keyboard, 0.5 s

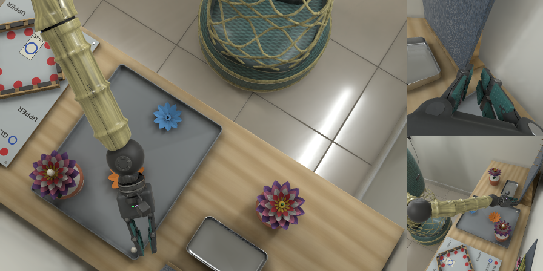R -134 1293 14, 17 52 -83, -98 1 -20, 19. Camera 1382, 0 98 21, 100 0 0

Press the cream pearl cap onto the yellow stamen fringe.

> a37 f17 s13 k1 q1
